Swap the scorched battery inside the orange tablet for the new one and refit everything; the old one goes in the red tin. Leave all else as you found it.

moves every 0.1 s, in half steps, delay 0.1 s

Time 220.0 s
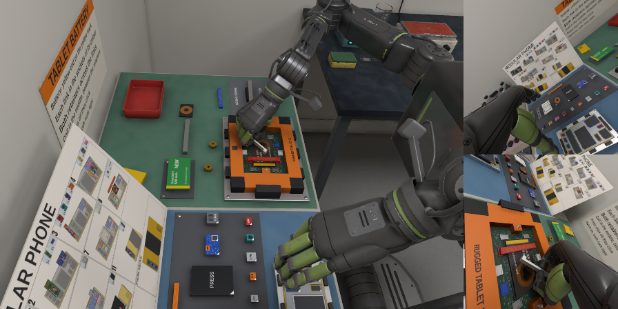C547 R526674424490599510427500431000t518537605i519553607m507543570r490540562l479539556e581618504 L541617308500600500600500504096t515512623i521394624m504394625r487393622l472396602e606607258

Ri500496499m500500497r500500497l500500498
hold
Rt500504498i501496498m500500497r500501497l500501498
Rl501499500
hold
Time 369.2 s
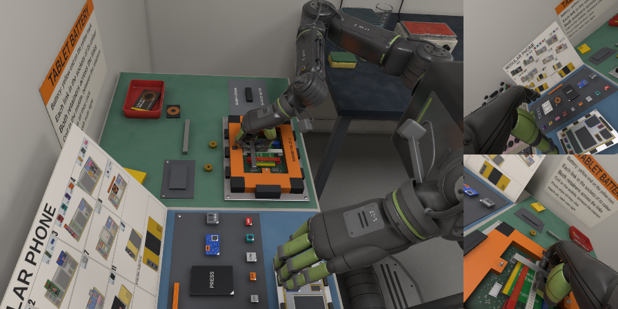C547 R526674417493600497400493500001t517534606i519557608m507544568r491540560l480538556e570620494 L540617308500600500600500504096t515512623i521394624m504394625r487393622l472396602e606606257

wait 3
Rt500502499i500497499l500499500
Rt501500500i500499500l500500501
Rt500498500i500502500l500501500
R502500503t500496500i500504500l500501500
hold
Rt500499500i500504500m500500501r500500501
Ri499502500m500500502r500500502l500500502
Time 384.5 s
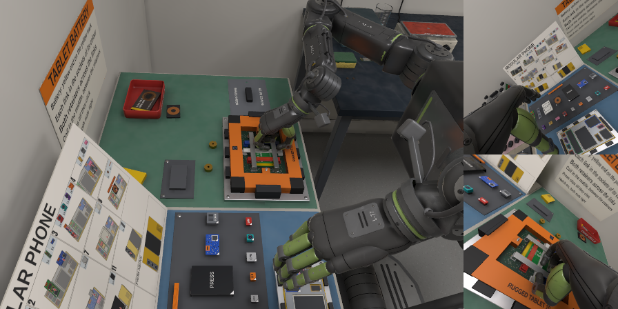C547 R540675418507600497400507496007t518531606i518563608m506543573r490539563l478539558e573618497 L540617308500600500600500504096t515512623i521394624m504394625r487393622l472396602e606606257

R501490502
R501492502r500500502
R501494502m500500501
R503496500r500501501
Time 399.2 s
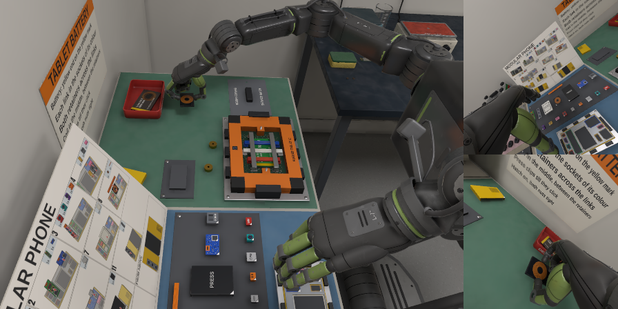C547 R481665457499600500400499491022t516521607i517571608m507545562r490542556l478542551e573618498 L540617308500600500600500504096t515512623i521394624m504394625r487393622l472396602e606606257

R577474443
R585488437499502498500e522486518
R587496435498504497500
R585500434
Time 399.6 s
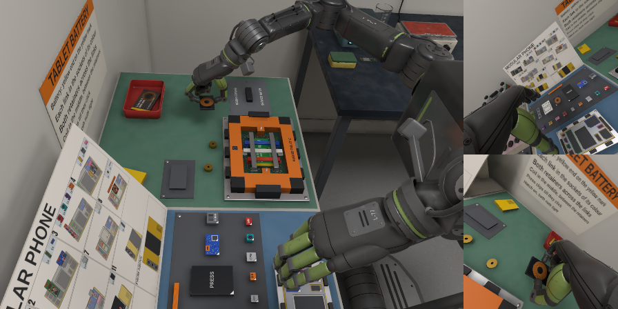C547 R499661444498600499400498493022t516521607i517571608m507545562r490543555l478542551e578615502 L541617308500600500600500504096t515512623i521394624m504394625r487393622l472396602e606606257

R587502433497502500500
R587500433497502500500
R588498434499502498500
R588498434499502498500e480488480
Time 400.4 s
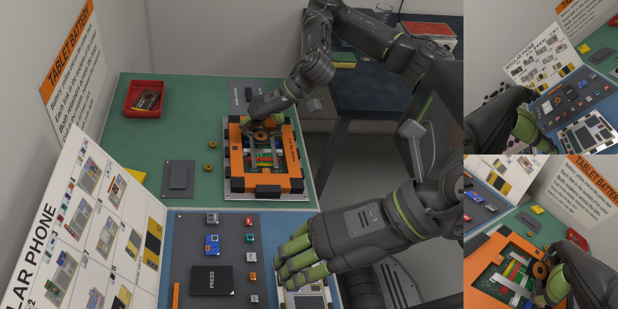C547 R532667417498600497400498497022t516521607i517571608m507545562r490543555l478542551e572616496 L540617308500600500600500504096t515512623i521394624m504394625r487393622l472396602e606606257

R506530498499500498500
R502514503
hold
hold
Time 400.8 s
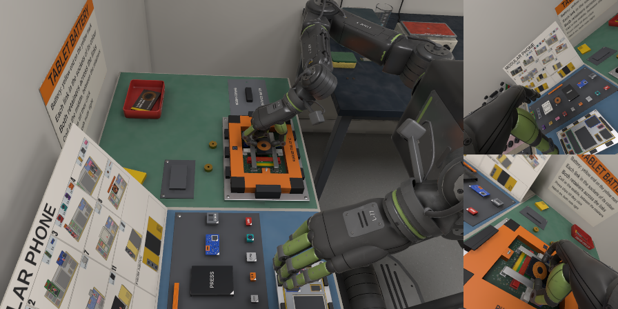C547 R533671417499600496400499497022t516521607i517571608m507545562r490543555l478542551e572619496 L540617308500600500600500504096t515512623i521394624m504394625r487393622l472396602e606606257

hold
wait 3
R500500500
R500504500500502500500
R500508500500504500500
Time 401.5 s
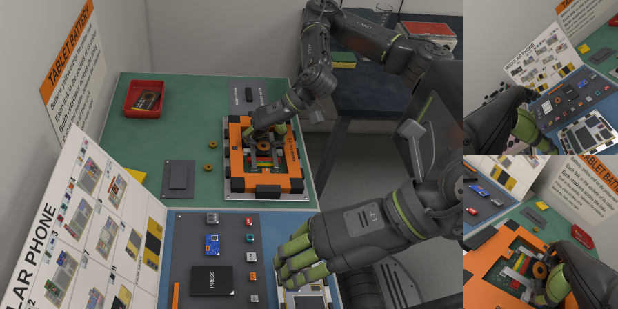C547 R533672417499600496400499497022t516521607i517571608m507545562r490543555l478542551e572619496 L540617308500600500600500504096t515512623i521394624m504394625r487393622l472396602e606606257

R500506500
R501502502
hold
hold
hold
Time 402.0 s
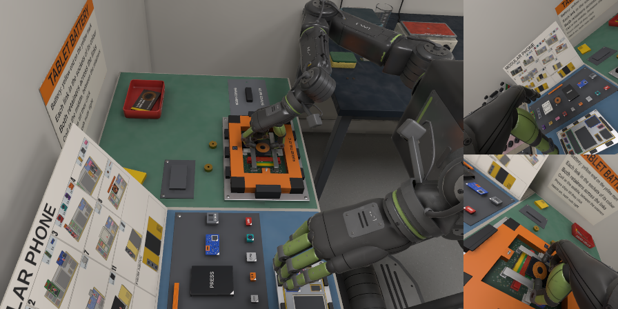C547 R533673417499600496400499499022t516521607i517571608m507545562r490543555l478542551e571620496 L540617308500600500600500504096t515512623i521394624m504394625r487393622l472396602e606606257

hold
R501500502
R502502503
R504502502
R503502500
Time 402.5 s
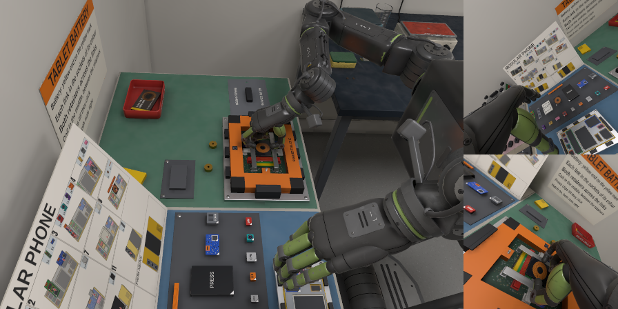C547 R533674417499600496400499498022t516521607i517571608m507545562r490543555l478542551e571620496 L540617308500600500600500504096t515512623i521394624m504394625r487393622l472396602e606606257

hold
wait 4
Rt500503499i501496498
Rt501500500i500499500
Rt500498500i500502500
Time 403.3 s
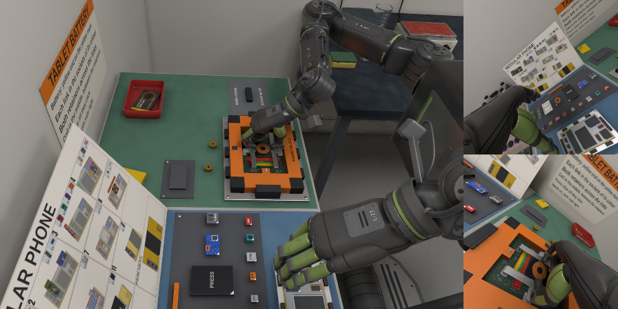C547 R533674417499600496400499499022t516521607i517571608m507545562r490543555l478542551e571620496 L540617308500600500600500504096t515512623i521394624m504394625r487393622l472396602e606606257

Rt499495500i499505500
hold
Rt500498500
Rt499499500
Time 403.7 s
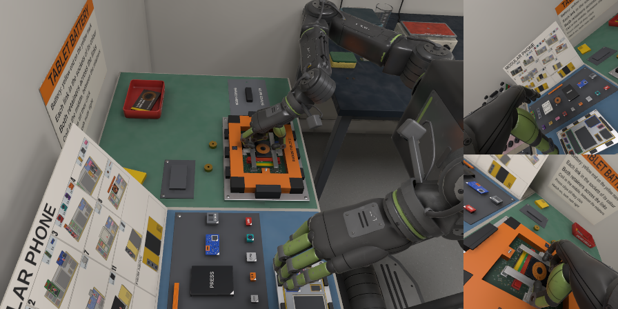C547 R533674417499600496400499499029t515516607i516576608m507545562r490543555l478542551e571620496 L540617308500600500600500504096t515512623i521394624m504394625r487393622l472396602e606606257

Ri500501500
hold
R501496502
R501494502t501500500
R501492502i500501500m500499503r500499502l500499501
R501490502t501501500m500499506r500496503l501497503
R503490500i500500499r500499505l500499504
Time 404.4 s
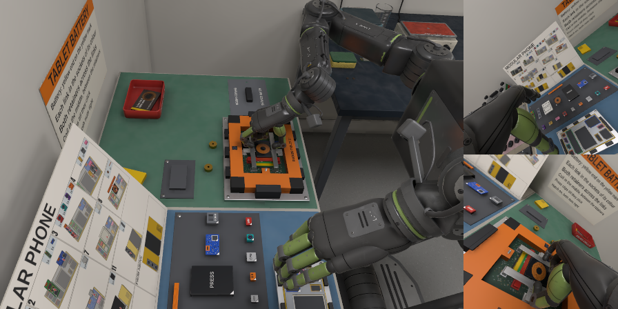C547 R533673417499600496400499499030t516516607i516577608m507545564r490542556l478541551e571620496 L540617308500600500600500504096t515512623i521394624m504394625r487393622l472396602e606606257

R503492500m500500506r500499504l500499503
Rm500500506r500500507l500499506
Rt500500499m500499505r500499505
Rr500500504
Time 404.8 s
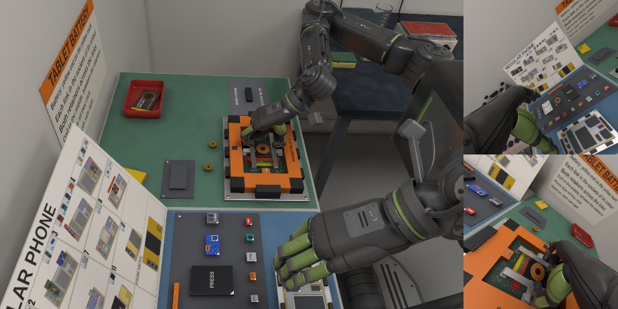C547 R533672417499600496400499499028t516517607i516576607m507544572r490540563l478539557e571619496 L540617308500600500600500504096t515512623i521394624m504394625r487393622l472396602e606606257

Rl501500501
Rt501511500i501489500r500500501
R504500502503500500500t500502500i500498500
R504500502504498499500t500502500i500497500
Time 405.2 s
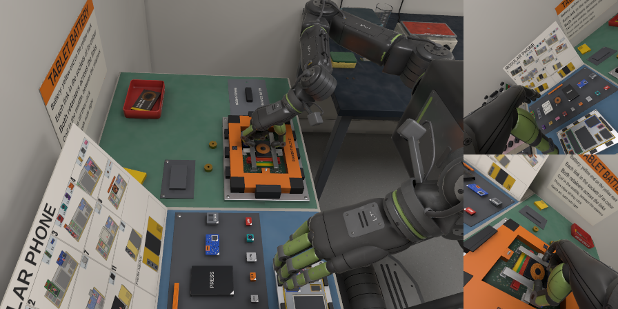C547 R533672417499600497400499499019t516523607i517570608m507543574r490540566l479539559e571619495 L540617308500600500600500504096t515512623i521394624m504394625r487393622l472396602e606606257

R503500500t500502500i500499500
R502500499503498500500t500500499i501495499r500500499
R503500500504498499500t501501500i501496500r499500500
R501502502t501504500i500496500r500500501
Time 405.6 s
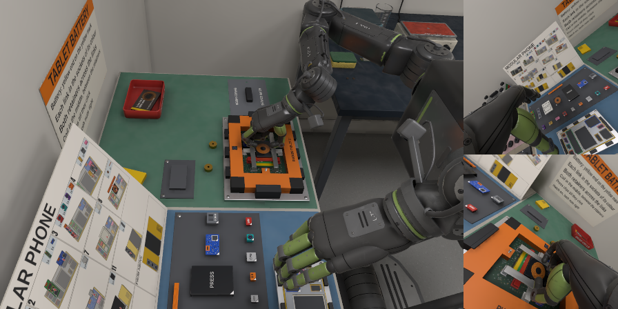C547 R533672417500600500400499497018t516523606i517568607m507543574r490540566l479539559e570619495 L540617308500600500600500504096t515512623i521394624m504394625r487393622l472396602e606606257

R501506502t501504500r500500501
R503510500t501504500
R503516500t500499500i500499500
R503520500t500501499i501497499m500500499r500500499l500500499e498502497
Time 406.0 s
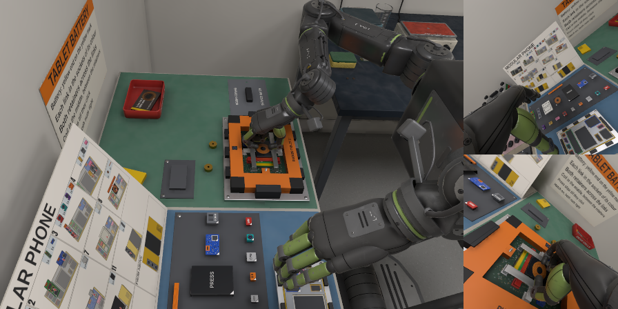C547 R533674417499600500400499497013t517526606i518565607m507543574r490540566l479539559e570620494 L541617308500600500600500504096t515512623i521394624m504394625r487393622l472396602e606606257

R504528502t500504499i501495499m500500497r500500497l500500498e499504498
R504532502i501495499l501500497e500516500
R502534503m500500497r500500497e499518498
R502534503t501503501m500500497r500500497l501501497
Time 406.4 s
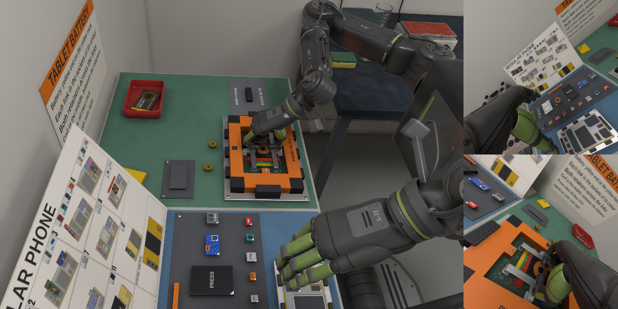C547 R533675417498600499400498497008t516530603i518562604m507543571r490540563l479539557e570620494 L541617308499600500600501504096t515512623i521394624m504394625r487393622l472396602e606606257

Rm500500497r500500497
R504526502
R504514502i500498502m500500497r500500497l500500498
R504500502t501499503i500499503m500500497l500500498
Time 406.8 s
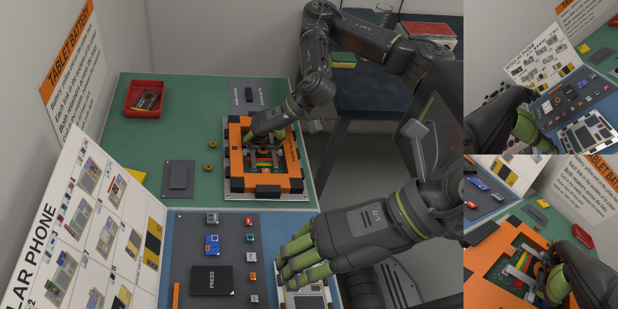C547 R533675417498600499400498497005t517532603i518562604m507543567r490540560l479540554e570620494 L541617308500600500600500504096t515512623i521394624m504394625r487393622l472396602e606606257

R504486502t501498502i500500502m500500497r500501497
R504480502t501499502i500501502m500501498l500501499
R504484502t500497502i499504502m500500509r500500507l500499506
hold
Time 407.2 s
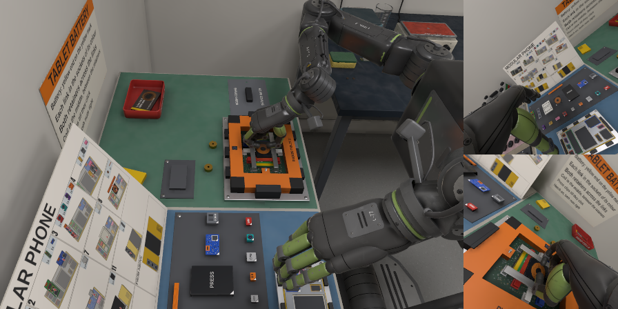C547 R533672417500600500400500497008t518531606i518563607m507543566r490540559l479540554e570619494 L540617308500600500600500504096t515512623i521394624m504394625r487393622l472396602e606606257

hold
Rt500499500
Rr500500501l500500501
R503484500
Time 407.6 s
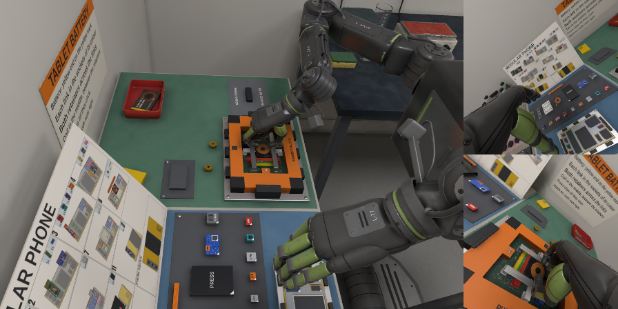C547 R533672417500600500400500497011t517528606i517566608m507543574r490540565l479539559e570619494 L540617308500600500600500504096t515512623i521394624m504394625r487393622l472396602e606606257

R503466500
R503454500
R501452502
R501466502
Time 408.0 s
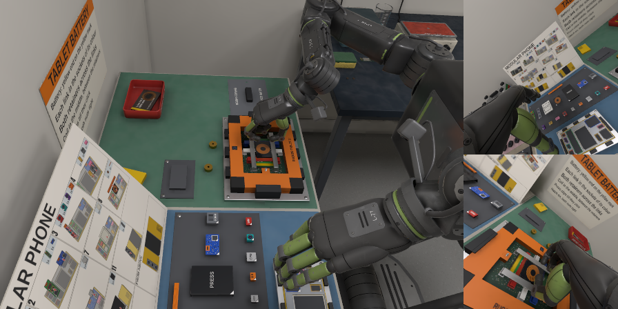C547 R533664417500600500400500497011t517528606i517566608m507543574r490540566l478539559e570615494 L540617308500600500600500504096t515512623i521394624m504394625r487393622l472396602e606606257

R501484502
hold
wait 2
Rt500499502i500502503m499500502
Rt501492511i500512513m499502516
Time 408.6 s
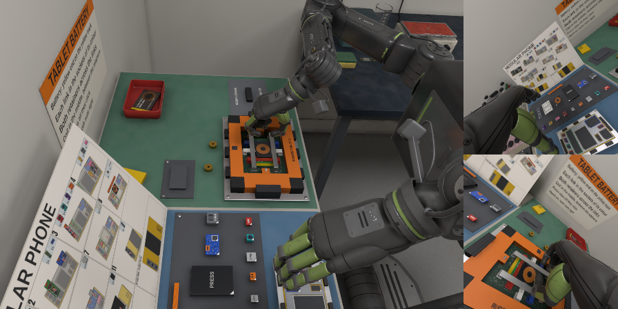C547 R533662417500600500400500497012t518528607i517566609m506543574r490540566l478539559e571614494 L540617308500600500600500504096t515512623i521394624m504394625r487393622l472396602e606606257

Rt500477517i500527517m498520539
Rt499467514i502531512m499544546
Rt499470506i506524504m501553533
Rt498482501m502539513
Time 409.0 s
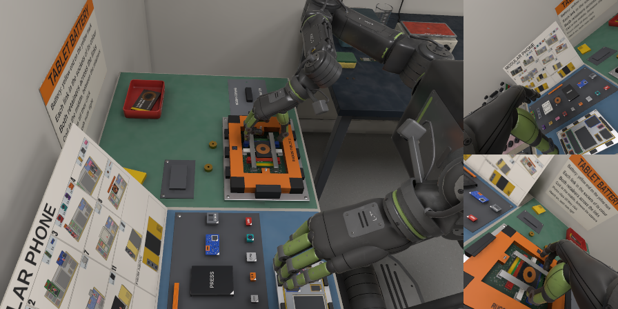C547 R533662417500600500400500497079t517497624i519600626m505582624r490540566l478539559e570614494 L540617308500600500600500504096t515512623i521394624m504394625r487393622l472396602e606606257

Rm501520501
Rt498497499i502503499m500512499
Rt499498499
Rt499500500i501501500m501500500
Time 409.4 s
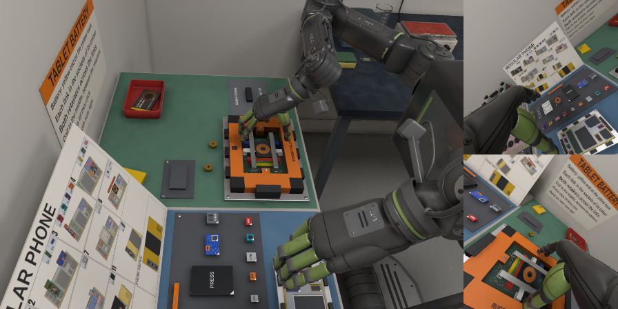C547 R533662417500600500400500497096t515489623i524605624m506605625r490540566l478539559e570614494 L540617308500600500600500504096t515512623i521394624m504394625r487393622l472396602e606606257

R502496509t500517501i500485501m500487500
R500490523i500485501
R498488540t500515501i500488500m500488500
R497494555t500513500i500491499m500488500
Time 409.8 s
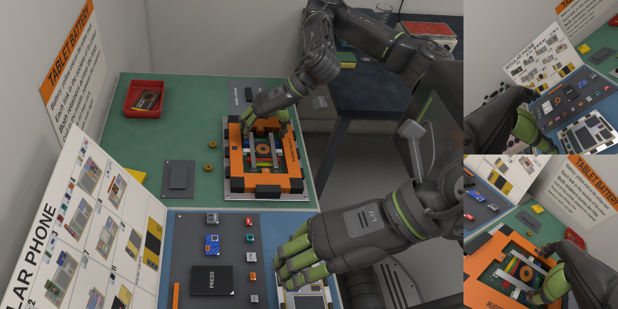C547 R532661421500600500400500497071t515505624i524590626m506592625r490540566l478539559e574614498 L540617308500600500600500504096t515512623i521394624m504394625r487393622l472396602e606606257

R495498565t500514500i500489500m500488500
R494498568t500514500i500488500m500488500e558504546
R494498568t500510500i500488500m500488500e559502540
R494498568t500499500i500499500m500499500e561506539
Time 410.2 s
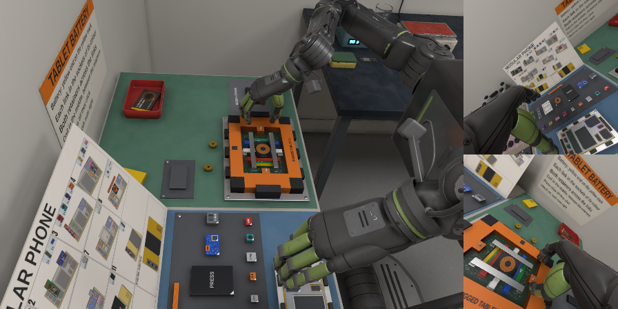C547 R531660436500600500400500497042t515520625i524577625m506577625r490540566l478539559e587615508 L540617308500600500600500504096t515512623i521394624m504394625r487393622l472396602e606606257

R494500568t501515497i499492499m500492498r500500499l501501499e559510533
R494498568t500503500i500495500m500495500r499500500l501500500e556508527
R494500568t501518496i499489499m500490498r500500499l500500499e553508522
R494498568t504534485i498480494m499481493r500500497l500500498e553504520
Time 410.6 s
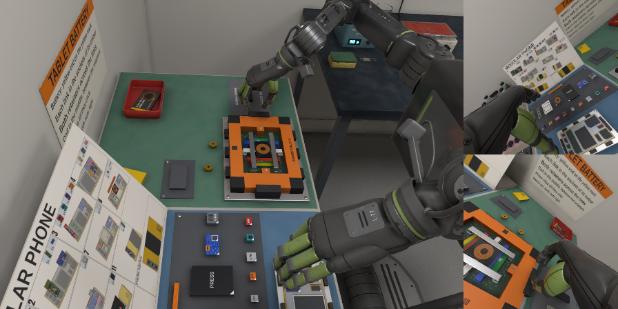C547 R529661451500600500400500497026t516529623i523569625m506569624r490540565l479539559e599617514 L541617308500600500600500504096t515512623i521394624m504394625r487393622l472396602e606606257

R494498568t499495501i500501500m500501501r500500501l500500501
R496498566i501507502
R493496566t498476507r500500502
R493498566
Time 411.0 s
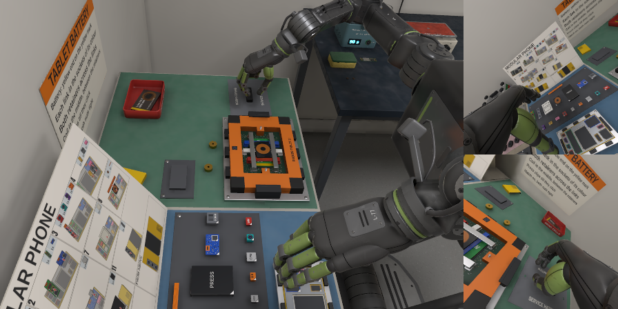C547 R528660466500600500400500497028t515526624i523569625m506569625r490540566l479539560e610618518 L541617308500600500600500504096t515512623i521394624m504394625r487393622l472396602e606606257

R495502565
R495508565
R495522552
R499540531
